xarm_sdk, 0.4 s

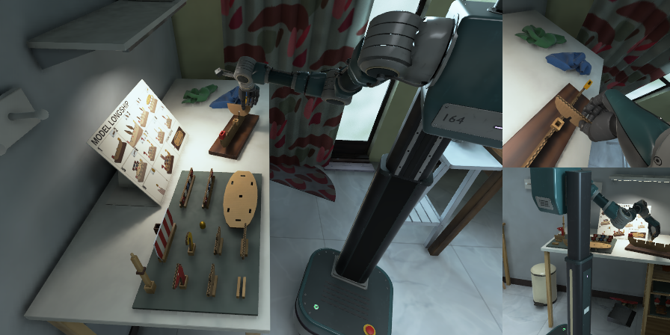R -254 -634 143, 4 -4 -100, -97 -26 -3, 0, tips 18 43 123, 22 59 124, 4 57 122, -12 67 122, -28 69 109. Base. Camera 653 -196 695, -68 -30 -67, -41 91 1
arm.set_servo_cartesian([-254.0, -633.8, 143.1, -178.3, -2.8, -75.1])
arm.set_gripper_position(4)
arm.move_thumb(17.5, 42.6, 122.9)
arm.move_index(21.6, 59.1, 123.8)
arm.move_middle(4.2, 57.1, 121.7)
arm.move_ring(-12.4, 67.3, 121.7)
arm.move_little(-27.7, 68.8, 109.2)
base.move(0.0, 0.0, 0.0)

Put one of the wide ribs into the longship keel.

arm.set_servo_cartesian([-265.4, -640.9, 136.3, -178.7, -2.9, -76.5])
arm.set_gripper_position(5)
arm.move_thumb(18.7, 58.7, 116.1)
arm.move_index(20.8, 50.9, 120.9)
arm.move_middle(4.1, 51.0, 119.1)
arm.move_ring(-12.5, 67.2, 121.8)
arm.move_little(-27.6, 68.6, 109.2)
base.move(0.0, -0.1, 0.0)
